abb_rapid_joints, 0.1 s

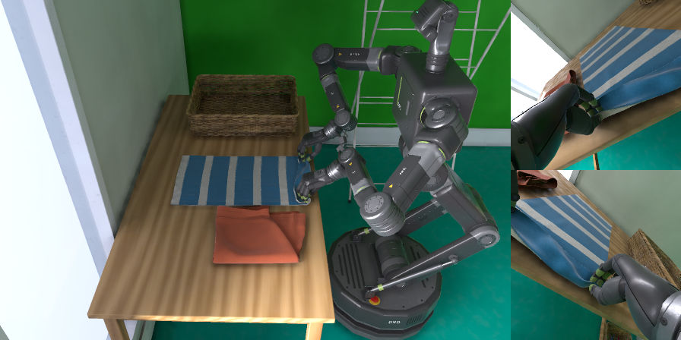R joints 83 33 -125 129 11 -85 118, 382 -105 21, 18 0 -98, 98 0 18, 0, tips 16 43 122, 20 59 125, 4 57 124, -13 53 122, -28 55 109. L joints 57 43 -93 127 4 -84 92, 399 119 22, 18 0 -98, -98 0 -18, 0, tips 16 -44 122, 23 -59 126, 4 -57 125, -13 -51 122, -28 -53 109. Torso joints 271. Base. Camera 563 1306 1080, 2 -78 -62, -100 -2 0
T_ROB_R: MoveAbsJ [83.2,32.8,-124.7,128.8,10.7,-84.9,118.3], vmax, fine, tool0;
T_ROB_R: g_MoveTo 0.2;
T_ROB_R: Set_thumb [15.8,42.9,122.0];
T_ROB_R: Set_index [20.2,59.3,125.3];
T_ROB_R: Set_middle [3.8,56.9,124.4];
T_ROB_R: Set_ring [-12.9,52.8,121.7];
T_ROB_R: Set_little [-27.5,54.8,109.3];
T_ROB_L: MoveAbsJ [56.7,43.1,-93.3,127.4,3.7,-83.9,92.0], vmax, fine, tool0;
T_ROB_L: g_MoveTo 0.0;
T_ROB_L: Set_thumb [16.2,-43.8,122.1];
T_ROB_L: Set_index [22.8,-58.6,126.0];
T_ROB_L: Set_middle [3.7,-57.5,125.1];
T_ROB_L: Set_ring [-12.6,-51.4,122.0];
T_ROB_L: Set_little [-27.9,-53.1,109.4];
Set_torso [270.6];
Set_base [0.0,0.0,0.0];

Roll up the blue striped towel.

T_ROB_R: MoveAbsJ [83.9,33.0,-124.1,128.9,12.5,-84.1,117.6], vmax, fine, tool0;
T_ROB_R: g_MoveTo 0.0;
T_ROB_R: Set_thumb [18.4,67.0,109.8];
T_ROB_R: Set_index [20.4,41.3,118.2];
T_ROB_R: Set_middle [4.8,48.9,121.4];
T_ROB_R: Set_ring [-12.8,52.4,121.6];
T_ROB_R: Set_little [-27.6,55.3,109.3];
T_ROB_L: MoveAbsJ [57.2,43.4,-92.8,127.4,5.5,-83.6,91.5], vmax, fine, tool0;
T_ROB_L: Set_thumb [19.1,-68.0,109.9];
T_ROB_L: Set_index [19.3,-39.2,117.9];
T_ROB_L: Set_middle [4.3,-49.5,121.8];
T_ROB_L: Set_ring [-12.6,-51.8,121.9];
T_ROB_L: Set_little [-27.8,-53.7,109.4];
Set_base [0.1,-0.2,0.0];
